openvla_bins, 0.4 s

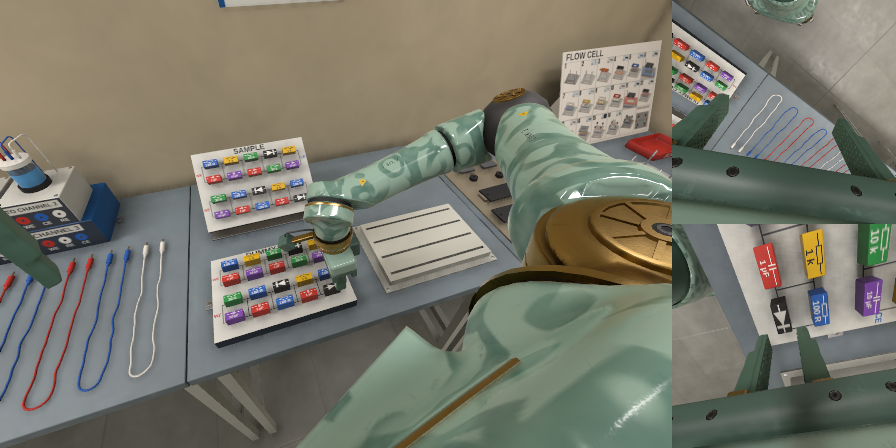R 4 113 612, 7 68 73, -32 -68 66, 28. L -266 64 190, 0 70 72, -72 50 -48, 110. Base. Head -44 46. Camera 596, 0 -69 -72

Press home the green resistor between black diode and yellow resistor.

174 91 105 128 128 128 64 128 128 128 128 128 128 255 128 128 128 128 128
